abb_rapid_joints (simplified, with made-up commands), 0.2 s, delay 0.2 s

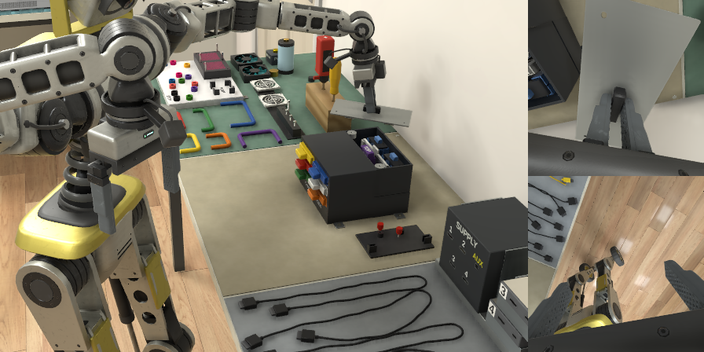R joints 11 116 16 118 -54 100 -131, 290 -349 413, 0 0 -100, -29 -96 0, 110. L joints 54 78 -59 64 -92 72 -13, 429 613 149, 20 2 -98, -6 100 1, 13. Torso joints 473. Base. Camera 691 -1079 931, -26 82 -50, 95 31 1
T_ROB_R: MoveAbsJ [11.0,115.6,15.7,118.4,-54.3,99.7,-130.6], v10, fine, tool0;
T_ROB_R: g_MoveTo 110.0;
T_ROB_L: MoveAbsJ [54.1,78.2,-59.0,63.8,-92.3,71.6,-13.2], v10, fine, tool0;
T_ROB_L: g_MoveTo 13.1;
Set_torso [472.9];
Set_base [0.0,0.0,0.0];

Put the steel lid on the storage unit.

T_ROB_R: MoveAbsJ [11.1,115.7,15.8,118.1,-54.0,99.9,-130.7], v10, fine, tool0;
T_ROB_L: MoveAbsJ [62.8,76.1,-61.9,72.5,-90.0,80.6,-32.8], v300, fine, tool0;
T_ROB_L: g_MoveTo 0.2;
Set_torso [471.0];
Set_base [-0.2,0.1,0.0];
